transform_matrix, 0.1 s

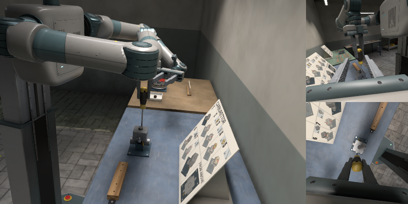R 414 119 256, 0 0 -100, -91 -42 0, 33. L 450 262 286, -17 -99 -3, -99 17 1, 56. Base. Camera 743 -910 660, -25 90 -37, 96 29 6
right matrix: 0.417 -0.909 0.002 0.414 -0.909 -0.417 -0.002 0.119 0.003 -0.001 -1.000 0.256; gripper: 0.033
left matrix: 0.000 -0.986 -0.168 0.450 -0.032 0.168 -0.985 0.262 0.999 0.006 -0.032 0.286; gripper: 0.056
base: 0.000 0.000 0.000

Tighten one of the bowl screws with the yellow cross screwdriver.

right matrix: 0.872 -0.490 0.002 0.414 -0.490 -0.872 -0.002 0.120 0.003 0.001 -1.000 0.256; gripper: 0.000
left matrix: 0.000 -0.986 -0.168 0.450 -0.032 0.168 -0.985 0.262 0.999 0.006 -0.031 0.286
